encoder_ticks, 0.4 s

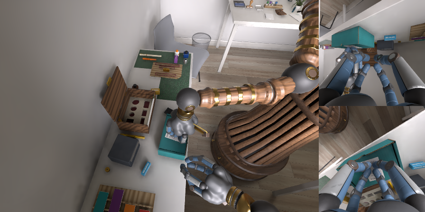R joints -64 68 80 68 -66 -89 0, 726 134 91, 2 -1 -100, 100 -5 2, 13, tips 0 -16 179, 16 0 179, 0 16 179, -16 0 179. L joints 69 88 -126 99 18 17 9, 732 300 139, 57 -70 -44, 35 69 -64, 23, tips 0 21 179, 22 0 179, 0 -22 179, -21 0 179. Torso joints 377. Base. Camera 859 462 831, -7 -57 -82, -99 15 -2
1325,2817,2959,2826,1302,1035,2048,13,0,-16,179,16,0,179,0,16,179,-16,0,179,2834,3045,611,3178,2251,2240,2149,23,0,21,179,22,0,179,0,-22,179,-21,0,179,377,0,0,2048

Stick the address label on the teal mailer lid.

1330,2807,2962,2809,1309,1045,2058,12,0,-16,179,16,0,179,0,16,179,-16,0,179,2830,3044,610,3173,2252,2242,2151,23,0,21,179,22,0,179,0,-22,179,-21,0,179,377,0,0,2048
